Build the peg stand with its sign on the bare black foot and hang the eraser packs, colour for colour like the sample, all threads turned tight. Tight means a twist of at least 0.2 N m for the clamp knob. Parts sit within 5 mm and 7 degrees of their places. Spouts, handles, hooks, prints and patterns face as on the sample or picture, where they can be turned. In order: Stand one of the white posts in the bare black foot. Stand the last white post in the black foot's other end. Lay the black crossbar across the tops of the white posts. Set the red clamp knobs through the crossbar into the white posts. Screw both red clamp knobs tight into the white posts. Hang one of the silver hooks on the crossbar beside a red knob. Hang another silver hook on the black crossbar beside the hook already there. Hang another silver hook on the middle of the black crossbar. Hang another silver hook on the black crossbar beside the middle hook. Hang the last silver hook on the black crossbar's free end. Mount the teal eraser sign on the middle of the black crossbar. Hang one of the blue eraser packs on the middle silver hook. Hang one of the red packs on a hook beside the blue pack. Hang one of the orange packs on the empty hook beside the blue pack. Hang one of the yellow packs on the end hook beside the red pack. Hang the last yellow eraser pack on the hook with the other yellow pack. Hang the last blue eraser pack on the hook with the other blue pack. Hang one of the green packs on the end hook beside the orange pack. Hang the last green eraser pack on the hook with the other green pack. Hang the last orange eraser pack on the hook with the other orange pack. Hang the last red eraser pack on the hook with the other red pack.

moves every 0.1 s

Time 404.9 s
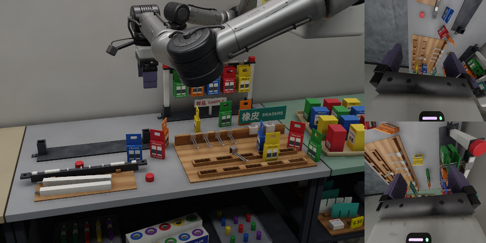C525 R498613616500600500476500597094e565582660 L478601528500600500477500597094e510560453

hold
R503502496500503500500e500499501 L501502495500503500500
R507504491500508500500e500496503 L503504488501507501500
R515508481500515500500e501495504 L507509475501513501500
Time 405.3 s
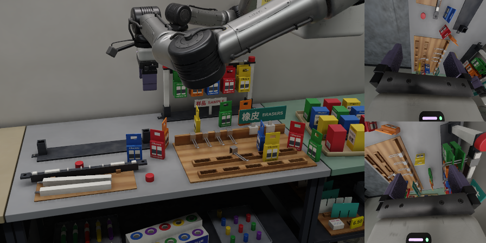C525 R500614613500600501484499599094e566581660 L478602524499600501484499599094e511560450

R522513471500523500500e501498502 L510514462502519502500
R529518462500530500500e505508494 L513518450502525502500
R534520457499535500500e511520483 L514520443502530503500
R536521455499537500500e522534467 L515522440502532503500
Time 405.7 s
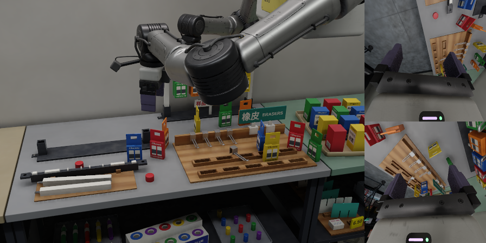C525 R513622597500600500529500596094e568585657 L484610503496600505522496597094e520561430

R536521455500538500500e533541454 L516522439503532503500
R536521454500538500500e540539446 L516522439503532502500
R536521454499538500500e544532443 L515522439503533503500
R534520458499536499500e544523445 L516522440502533503500
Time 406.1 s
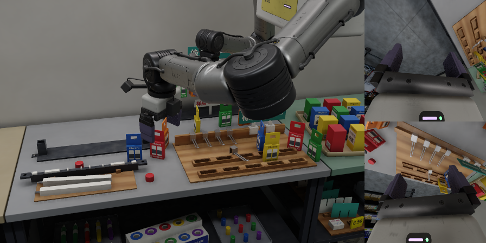C525 R528631578500600500575500566094e584600636 L490620477496599511565494576094e536558409

R530518462500532499500e542514449 L516521439502533503500
R523514470500525500500e533507460 L516521440503532503500
R516509480500517501500 L516522439503532503500
R509505490500509500500 L516522440502533503500
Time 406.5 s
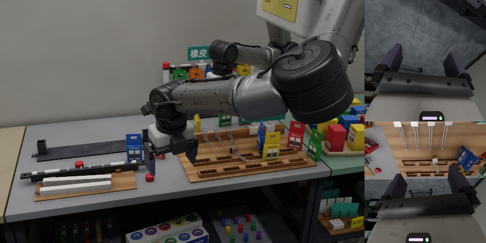C525 R537636567500600500592500538094e598604619 L497629451498599517592495538094e553553395

L516522440502533503500
R499500500500501500500 L514520443503531503500
R499500501 L513518449502528503500
R500500500 L511514460501522502500
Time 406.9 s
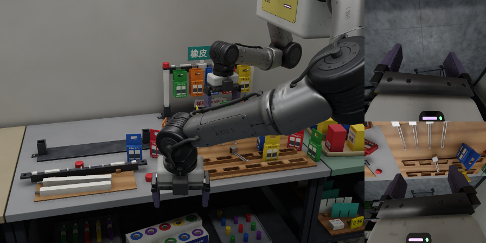C525 R537636566500600500593500536094e600604617 L503636430502598520600498500094e565550388

L508510473501515501500
L504505485501508501500
L501502494500503501500
hold
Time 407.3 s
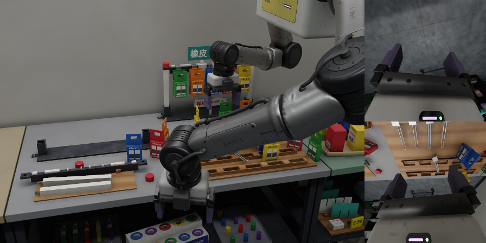C525 R537636566500600500593500536094e600604617 L505639422503598521599500485094e568550387

hold
hold
R500498500e499497501 L500497501e497494500
R500491500e499490501 L500490501e497488500
R500482500e500483500 L499482500e499482500
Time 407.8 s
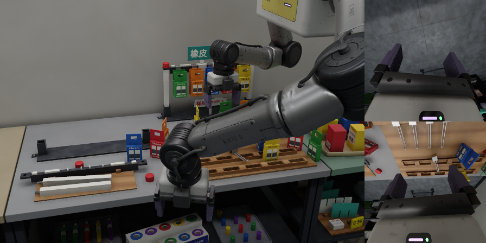C525 R537635566500600500593500536094e599603617 L505637423503598521599500486094e568548387

R500476500e500480499 L500476499e501478499
R500474500e499480498 L500474500e501477499
R500476500e499480499 L500476500e501478499
R500480500e500480500 L500480500e500480500
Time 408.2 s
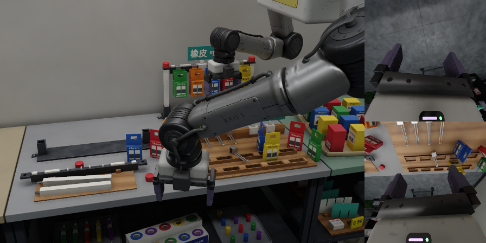C525 R537624566500600500593500536094e599594617 L505627423503598520599500486094e568538387

R500481500e500480500 L500481500e499481500
R500484500e500480500 L500483500e499482501
R500490500e501481501 L500489500e498486502
hold
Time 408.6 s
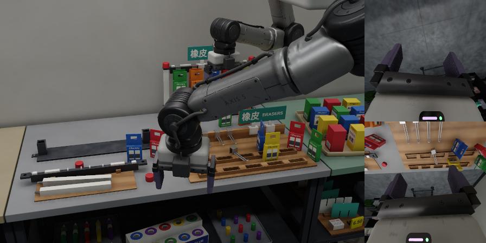C525 R537618566500600500593500536094e600586617 L505620423503598520599500486094e568531387

hold
hold
hold
hold
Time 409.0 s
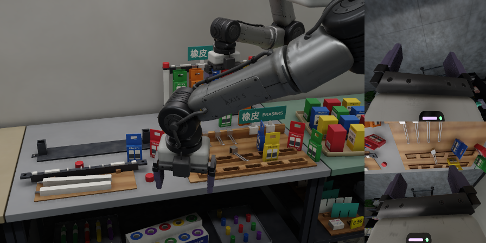C525 R537618566500600500593500536094e600585617 L505620423503598520599500486094e568530387

B501500498
B504500491
B510500482
R499499500 B515500472
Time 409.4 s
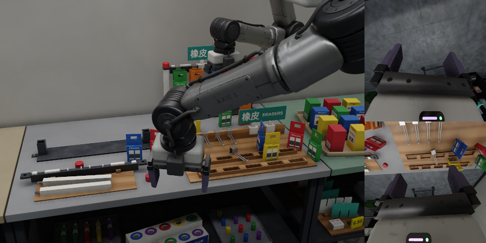C525 R537618567500600500594500534094e600585617 L501620424504598520599500483094e562530388

B520501462
B525502453
B530502445
B535504438
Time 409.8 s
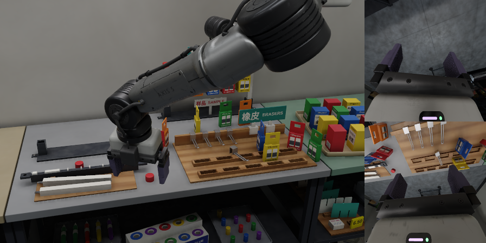C525 R532618571500600500598500521094e601585612 L477620434506598520595500470094e533530390

B538506432
B541508426
B543512422
B544515420
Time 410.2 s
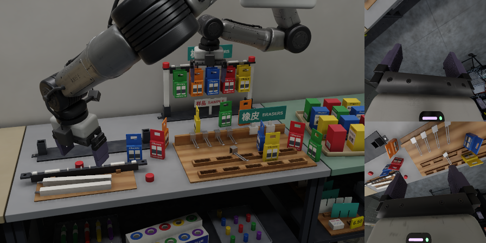C525 R524617576500600500600500500094e601585601 L442620454510598518587500450094e487530398

B545517418
B544520417
B542523418
B539525421
